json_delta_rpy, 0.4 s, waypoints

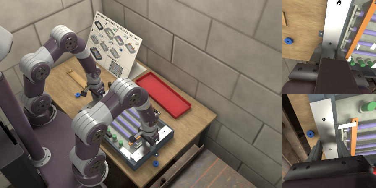R 370 -193 73, 0 0 -100, -2 100 0, 43. L 366 202 73, 0 0 -100, 1 -100 0, 43. Base. Camera -128 -682 1241, 45 48 -75, 73 -68 -1

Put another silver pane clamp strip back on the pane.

{"right": {"position": {"x": 0.0, "y": 0.0, "z": -6.0}, "rotation": {"roll": -0.2, "pitch": 0.0, "yaw": -0.3}, "grip": 0.35}, "left": {"position": {"x": 0.0, "y": 0.0, "z": -6.0}, "rotation": {"roll": -0.3, "pitch": -0.6, "yaw": 0.0}, "grip": 0.35}, "base": {"forward": 0.5, "left": -0.3, "turn_left": 0.0}}
